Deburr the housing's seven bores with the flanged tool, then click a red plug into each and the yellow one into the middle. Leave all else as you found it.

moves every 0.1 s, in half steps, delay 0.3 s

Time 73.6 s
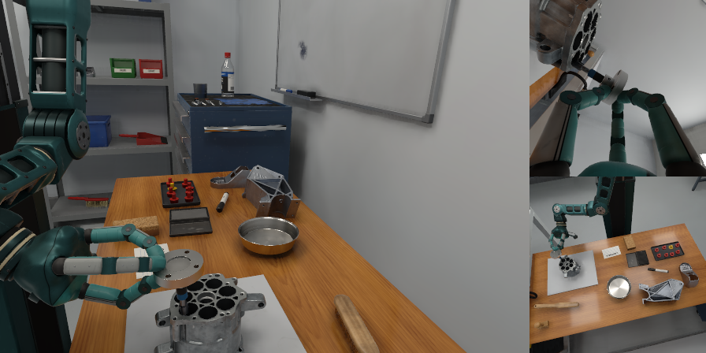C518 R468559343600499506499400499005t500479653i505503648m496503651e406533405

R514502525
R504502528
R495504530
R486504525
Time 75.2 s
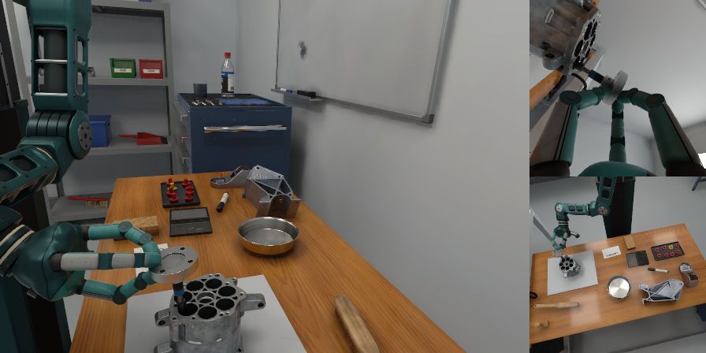C518 R465560346600499505499400500005t500479653i505503647m495503651e405534408

R527498514
R529498502
R527498493
R522500483
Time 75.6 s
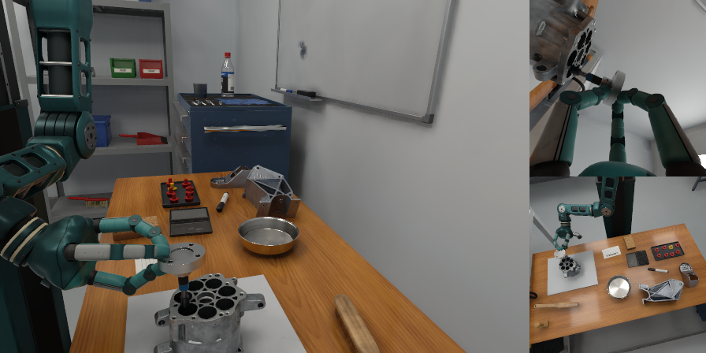C518 R467559350600499505499400501005t500479653i505503648m495503651e406535413

R517500478
R507502475
R500504473
R488504476
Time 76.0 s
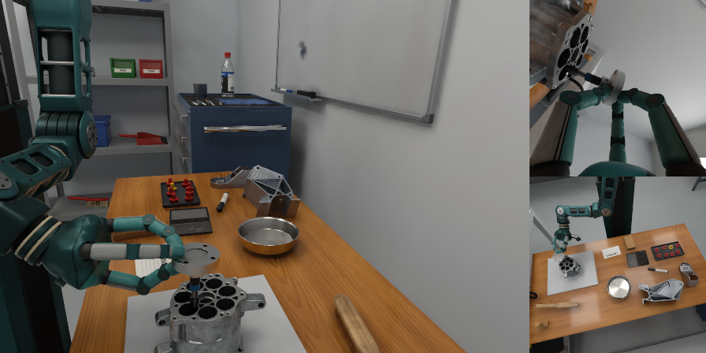C518 R472559349600500505500400500005t500480652i505503648m495503651e407534411

R481504480
R477504487
R474504497
R473504507
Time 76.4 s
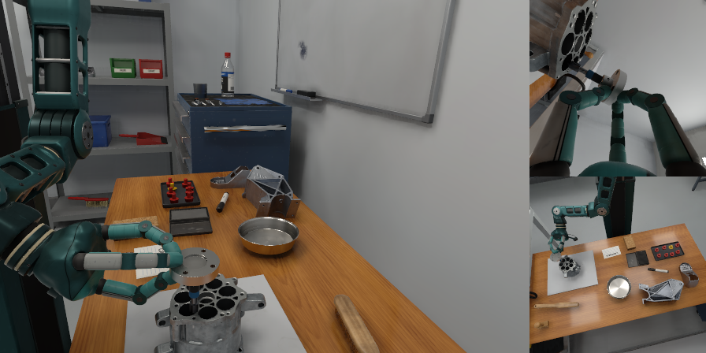C518 R472559344600500506500400499005t500479652i505503648m495503651e407533406

R477504516
R486502521
R495500526
R508492515
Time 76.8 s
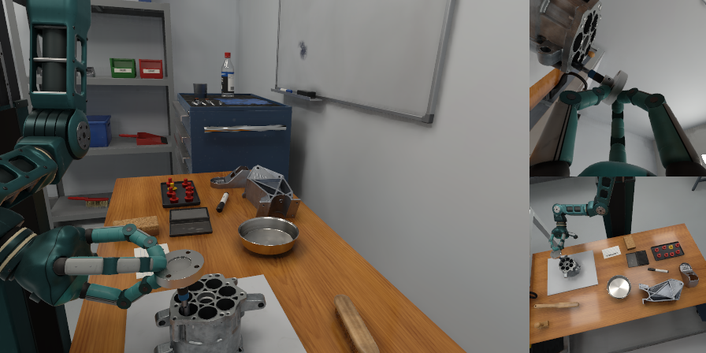C518 R467560344600500506500400499005t500479653i505503647m496503651e406533406

R520484502
R531478492
R536478490
R541484489
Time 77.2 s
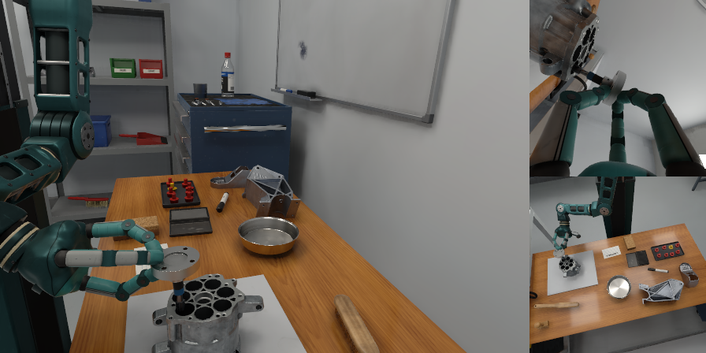C518 R466560348600500505500400500005t500479653i505503647m495503651e405534411

R538492490
R522498496
hold
hold
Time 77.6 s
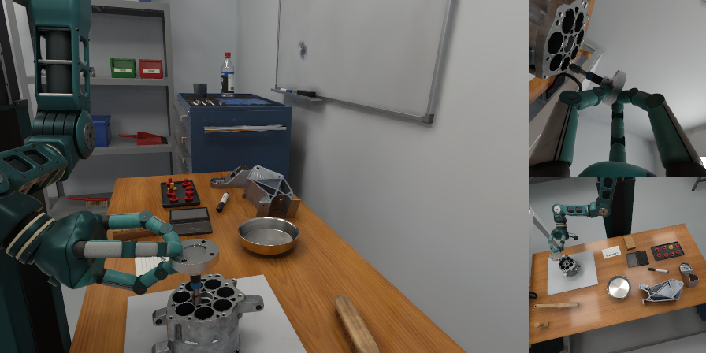C518 R473556346600500505500400500005t500479653i505503648m495503651e407534408

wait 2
R496500499
R490502497
R485510496
R481520492
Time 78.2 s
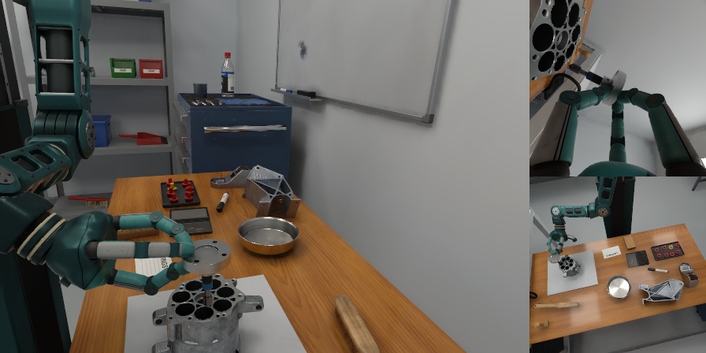C518 R476555345600500505500400500005t500479653i505503648m495503651e408534408

R479522492
R481514494
R488506507
R494502521
